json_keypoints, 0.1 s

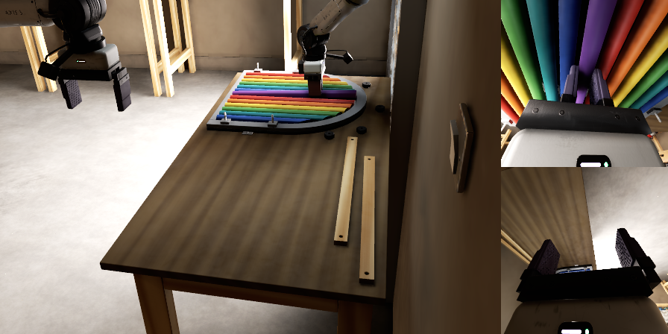R 443 74 298, 0 0 -100, 0 -100 0, 94. L -265 394 46, 0 5 -100, 100 0 0, 21. Base. Camera 1254 589 669, -83 -23 -50, -24 97 -6
{"right": {"points": [442.5, 74.0, 417.8, 442.5, 131.1, 297.8, 442.5, 17.1, 297.7]}, "left": {"points": [-264.9, 388.0, 166.3, -244.5, 393.9, 46.4, -285.7, 394.0, 46.5]}, "base": [0.0, 0.0, 0.000]}

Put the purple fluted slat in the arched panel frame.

{"right": {"points": [442.6, 73.7, 417.8, 442.6, 130.7, 297.8, 442.6, 16.7, 297.8]}, "left": {"points": [-264.6, 386.9, 163.6, -254.8, 391.8, 43.7, -275.0, 391.8, 43.8]}, "base": [0.1, 0.0, 0.000]}
